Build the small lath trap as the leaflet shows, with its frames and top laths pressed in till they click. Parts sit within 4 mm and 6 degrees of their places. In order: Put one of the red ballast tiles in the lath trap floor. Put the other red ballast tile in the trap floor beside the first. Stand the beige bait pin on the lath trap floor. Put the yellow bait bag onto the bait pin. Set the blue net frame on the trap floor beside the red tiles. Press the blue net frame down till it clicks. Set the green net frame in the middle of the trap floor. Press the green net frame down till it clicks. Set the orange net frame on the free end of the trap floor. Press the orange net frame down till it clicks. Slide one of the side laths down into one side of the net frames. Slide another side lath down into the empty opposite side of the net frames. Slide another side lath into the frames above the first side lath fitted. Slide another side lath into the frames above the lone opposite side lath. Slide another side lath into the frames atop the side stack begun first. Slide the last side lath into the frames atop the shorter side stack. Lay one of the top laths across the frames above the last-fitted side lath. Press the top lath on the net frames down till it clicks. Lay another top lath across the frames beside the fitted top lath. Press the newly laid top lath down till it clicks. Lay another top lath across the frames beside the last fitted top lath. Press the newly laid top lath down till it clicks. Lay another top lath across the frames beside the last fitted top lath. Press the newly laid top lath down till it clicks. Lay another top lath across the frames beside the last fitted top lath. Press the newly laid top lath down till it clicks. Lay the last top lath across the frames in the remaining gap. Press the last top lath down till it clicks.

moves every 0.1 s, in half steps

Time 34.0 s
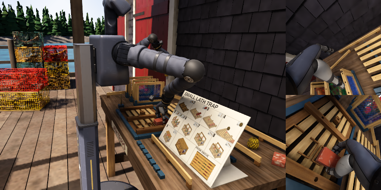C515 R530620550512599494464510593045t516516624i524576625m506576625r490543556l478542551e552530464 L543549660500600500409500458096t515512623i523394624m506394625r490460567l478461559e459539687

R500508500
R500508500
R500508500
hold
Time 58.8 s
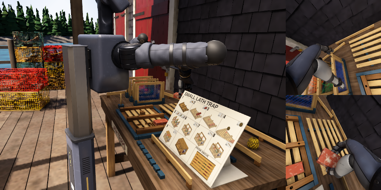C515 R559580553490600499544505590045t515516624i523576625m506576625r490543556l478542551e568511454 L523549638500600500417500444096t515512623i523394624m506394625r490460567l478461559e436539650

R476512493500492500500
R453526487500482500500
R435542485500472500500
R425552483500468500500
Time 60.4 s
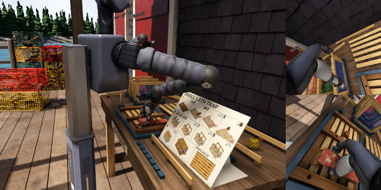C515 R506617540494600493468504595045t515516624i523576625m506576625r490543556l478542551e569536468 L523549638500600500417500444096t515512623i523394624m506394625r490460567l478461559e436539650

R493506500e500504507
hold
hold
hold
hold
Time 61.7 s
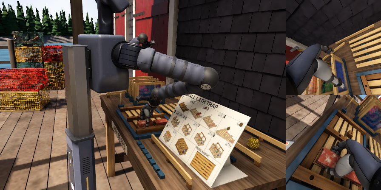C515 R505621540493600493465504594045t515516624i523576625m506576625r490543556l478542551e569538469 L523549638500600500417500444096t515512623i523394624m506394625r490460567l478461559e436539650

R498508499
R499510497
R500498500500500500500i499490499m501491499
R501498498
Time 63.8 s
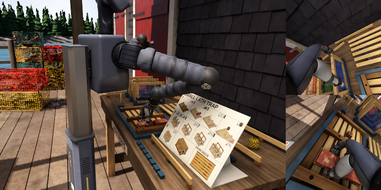C515 R505618540493600493465505594058t514510624i524583625m506583625r490541564l479539557e569538469 L521550638500600500415500447089t515506624i523404626m506400625r490460567l478461559e434539650

R509452504500504500500r500500502l500500502 L446530502500524500500t500487501i501511500m500512500
R525462510500510500500l500500502 L437538500500526500500t500488500i501510500m500512500
R551464518500520500500 L444536501500524500500t500488500i500511500m500512500
R576456523501528498500 L461528500500518500500t500489500i500511500m500512500
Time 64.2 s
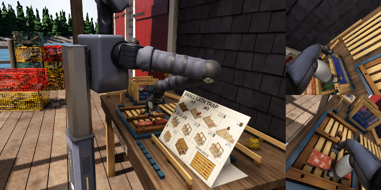C515 R513609543493600494476504597058t514510624i524583625m506583625r490541566l478539559e570530466 L509558638500600500407500463059t515491625i524418626m506416625r490460567l478461559e415539650

R590452528501532498500e501450474 L472524498499514502500t500489500i500511500m500512500
R592454529501532498500e500452478 L477520499499512502500t500490500i500512500m500512500
R590452532501532498500e499460484 L477518501500510500500t500491500i500506500m500511500
R588452531499532497500e501462488 L474518502500510500500t500491500i500506500m500505500
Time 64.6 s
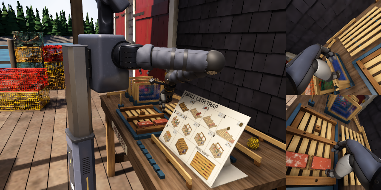C515 R533598550493600496501504600058t514510624i524583625m506583625r490541566l479539559e570520460 L503562638500600500404500471034t515479625i524429626m506430625r490460567l478461559e405536649

R587452528501532496500e498464492 L477516501500508500500t500497500m500504500
R589450529501532496500e499468494 L481514499498508499500t500496500
R589450519499534497500e497476491 L477518499500512500500t500496499i500503499m500503499r500500499
R585448507501536498500e494474484 L468526500500514500500t500498500i500501500m500501500
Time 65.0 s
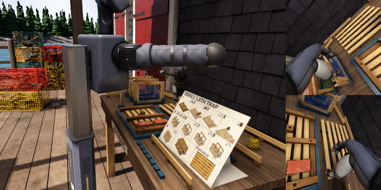C515 R553587555494600498526504596058t514510624i524583625m506583625r490541566l479539559e569513458 L498566638500600500402500479025t515473624i524434625m506433625r490460566l478461559e397532647

R576444484502536497500 L453536502500522500500
R568442461501536496500 L437546500500530500500i500499500m500499500
R560442444499536497500 L426554498500534500500
R558442436499536497500 L425556497500534500500
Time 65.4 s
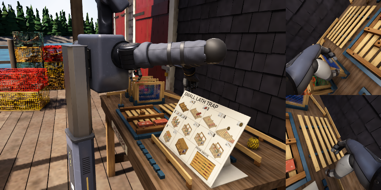C515 R568574546496600500552502586058t514510624i524583625m506583625r490541566l479539559e565509448 L484577638500600500400500502026t515474625i524433625m506433625r490460566l478461559e383517642

R557444435498536496500 L428556499498534499500
R557444435498536496500 L430556503498534499500
R557444437499536497500 L429556505500536500500
R556444436498536499500e472492456 L428556502500536500500
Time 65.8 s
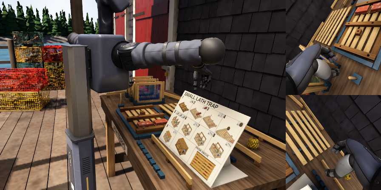C515 R580562531498600501573501568058t514510624i524583625m506583625r490541566l479539559e559508434 L468590639500600500404500528026t515474625i524433625m506433625r490460566l478461559e378504636

R548450443497530498500e476488467 L438550502500530500500
R539460457497524498500 L451544501500524500500
R524478475498516499500 L473528501500516500500
R510492492 L491512499
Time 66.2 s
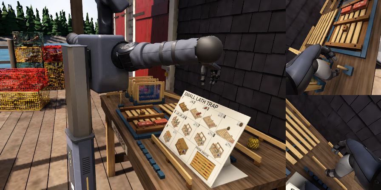C515 R587554523499600500583501555058t514510624i524583625m506583625r490541566l479539559e555506429 L459597639500600500409501541026t515474625i524433625m506433625r490460566l478461559e376504635

L500502500
R500500500
L500500500
L500514500
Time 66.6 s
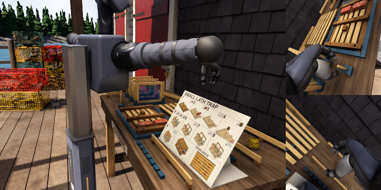C515 R587554523499600500583501556058t514510624i524583625m506583625r490541566l479539559e555506429 L459598639500600500409500542026t515474625i524433625m506433625r490460566l478461559e376504635

L500532500
L500544500
L500548500
L500546500
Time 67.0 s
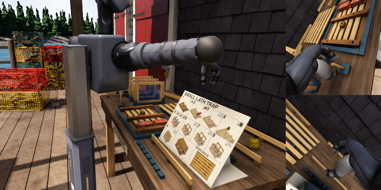C515 R587555523499600500583501556058t514510624i524583625m506583625r490541566l479539559e555506429 L459608639500600499409500542026t515474625i524433625m506433625r490460566l478461559e378509638

L500546500
L498538499
L498528499
L500516500
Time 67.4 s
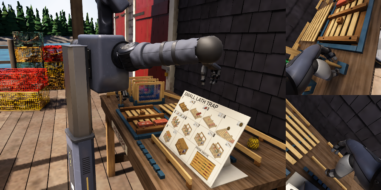C515 R587554523499600500583501556058t514510624i524583625m506583625r490541566l479539559e555506429 L459615639500600499409500542026t515474625i524433625m506433625r490460566l478461559e380515640

hold
L500500500
Lt500494500i500505500m500504500
hold
Lt500494500i500505500m500504500
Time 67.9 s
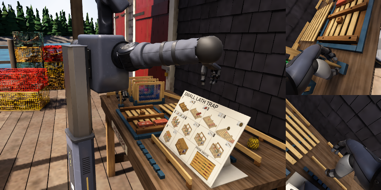C515 R587555523499600500583501556058t514510624i524583625m506583625r490541566l479539559e555506429 L459616639500600500409500542019t515470625i524436625m506435625r490460566l478461559e380515640

Lt500495500i500505500m500504500
Lt500495500i500505500m500504500
Lt500495500i500505500m500504500
Lt500495500i500505500m500504500
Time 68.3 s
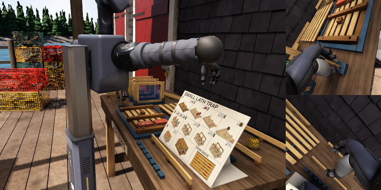C515 R587555523499600500583501556058t514510624i524583625m506583625r490541566l479539559e555506429 L459616639500600500409500542008t515464625i524442625m506440625r490460566l478461559e380515640

Lt500495500i500505500m500504500
Lt500494500i500506500m500505500
Lt500497499i499502500m500501500
Lt500493497i499502498m500502498
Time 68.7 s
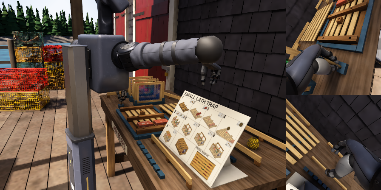C515 R587554523499600500583501556058t514510624i524583625m506583625r490541566l479539559e555506429 L459615639500600500409500542001t515461626i524446626m506443626r490460566l478461559e380515640

Lt501488495i498503497m500504497r500500497l501500497
Lt501487495i499505497m500505497
Lt501489496r500500497
Lm500505498r500500497l501500498
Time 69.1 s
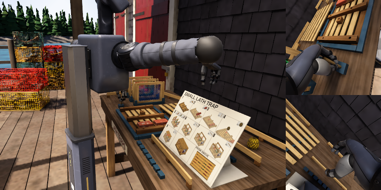C515 R587555523499600500583501556058t514510624i524583625m506583625r490541566l479539559e555506429 L459616639500600500409500542000t516458624i524446625m506442625r490460563l479461557e380515640

Ll501500498
Lr500500497l500500498
L500492500i498504499r500500497l500500498
L500470500
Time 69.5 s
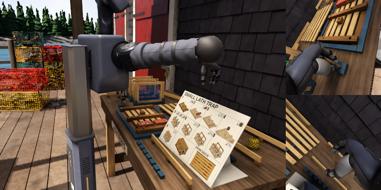C515 R587555523499600500583501556058t514510624i524583625m506583625r490541566l479539559e555506429 L459614639500600500409500542000t516458624i524447625m506442625r491460559l479461554e380515640

L500446500r500499498l500499498
L501434498
L510432490
L534442472500504500500r499499499l500499499
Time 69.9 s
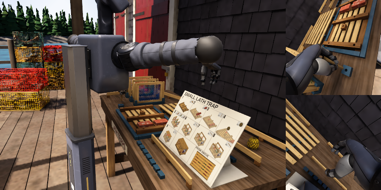C515 R587554523499600500583501556058t514510624i524583625m506583625r490541566l479539559e555506429 L461600637500600500409500542000t515458624i523447625m506442625r491459558l479460552e377507637

L556454453500508500500
L571470442500508500500
L576480438500508500500r500499499l500499499
L577484436500508500500
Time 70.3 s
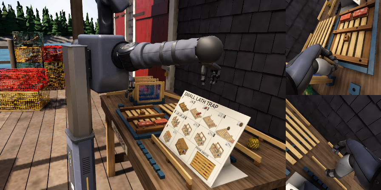C515 R587555523499600500583501556058t514510624i524583625m506583625r490541566l479539559e555506429 L477594625500600500412500548000t515458624i523447625m506442625r490458556l478458551e382515640

L576486435500506500500
L569496431498506499500
L562508426498508499500e566584516
L552520424500506500500
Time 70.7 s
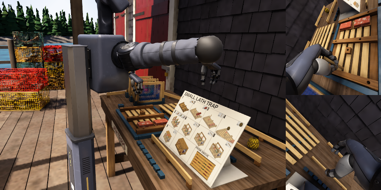C515 R587554523499600500583501556058t514510624i524583625m506583625r490541566l479539559e555506429 L491594609500600500415500553000t515458624i523447625m506442625r490458556l478458551e394535645

L542528424500506500500
L533530430
L529526440501504498500
L524520451501504498500
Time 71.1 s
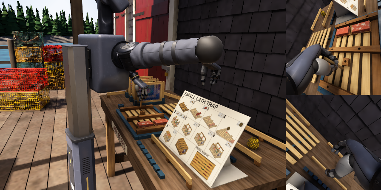C515 R587555523499600500583501556058t514510624i524583625m506583625r490541566l479539559e555506429 L499600594500600500417500556000t515458624i523447625m506442625r490458556l478458551e407550644

L519516462
L512512475500502500500
L507508483
L503502492
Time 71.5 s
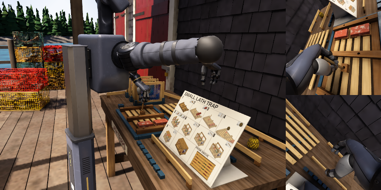C515 R587555523499600500583501556058t514510624i524583625m506583625r490541566l479539559e555506429 L501602589500600500418500557000t515458624i523447625m506442625r490458556l478458551e412556643

hold
hold
L499500502498500499500
L499502502497500498500
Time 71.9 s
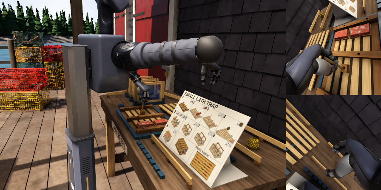C515 R587555523499600500583501556058t514510624i524583625m506583625r490541566l479539559e555506429 L501602589501600499418501557000t515458624i523447625m506442625r490458556l478458551e412556643

L499502502496500499500
L501502503494500498500
L501502503492500497500
L499502502492500497500
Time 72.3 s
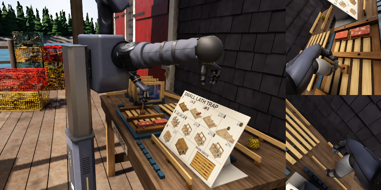C515 R587555523499600500583501556058t514510624i524583625m506583625r490541566l479539559e555506429 L501603589502600494418505556000t515458624i523447625m506442625r490458556l478458551e410555643

L499502502494500498500
L499502502
hold
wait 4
L498502499
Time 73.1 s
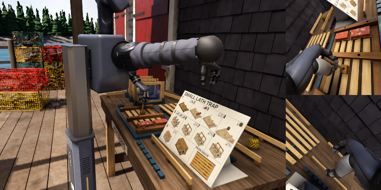C515 R587555523499600500583501556058t514510624i524583625m506583625r490541566l479539559e555506429 L501603590503600493418506556000t515458624i523447625m506442625r490458556l478458551e409555643

L499506497
L500510500
L500512500
L500512500
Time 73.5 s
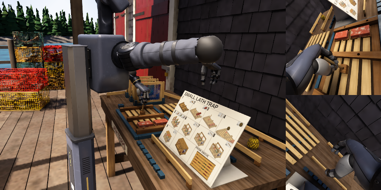C515 R587555523499600500583501556058t514510624i524583625m506583625r490541566l479539559e555506429 L501605590503600493418506556000t515458624i523447625m506442625r490458556l478458551e409556642

L500510500
L500510500
L498512499
L500512500
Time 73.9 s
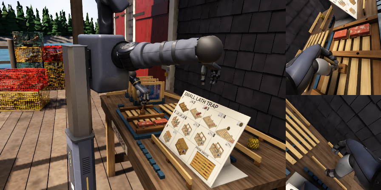C515 R587555523499600500583501556058t514510624i524583625m506583625r490541566l479539559e555506429 L501608589503600492418506556000t515458624i523447625m506442625r490458556l478458551e409556642

L500510500
L500510500
L500510500
L500508500
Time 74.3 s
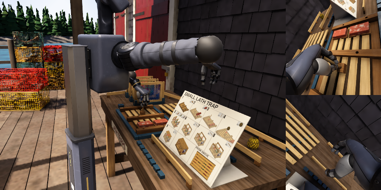C515 R587554523499600500583501556058t514510624i524583625m506583625r490541566l479539559e555506429 L501610589503600492418506556000t515458624i523447625m506442625r490458556l478458551e409557641

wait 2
L502502501
hold
Lt501492497i499503499m500504498r500499500l500501501
Lt500501499i500497500m500499499r500500503l501502502
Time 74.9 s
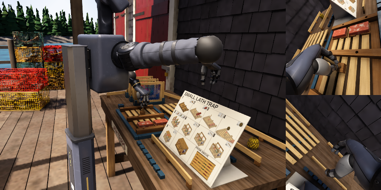C515 R587554523499600500583501556058t514510624i524583625m506583625r490541566l479539559e555506429 L501610589503600492418506556000t515458624i523447625m506442625r490458556l478458551e409557641

Lt500510500i501491500m500494500r500502508l500501505
Lt500513501i501489501m500493501l500502505
Lt500512501i500489500m500494501r500501503l500501503
Lt500506500i500495500r500500502l500500502
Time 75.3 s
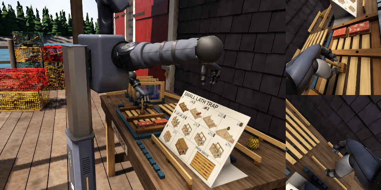C515 R587555523499600500583501556058t514510624i524583625m506583625r490541566l479539559e555506429 L501611590503600493418506556020t515470624i524436625m506435625r490460563l478461556e409558641

Lt500502500m500499500r500500502l501500502
Li500501500
R505504496t501498500i500503500m500503500 L498486499r500500502
R516514491500504500500 L500460500r500500501l500500501
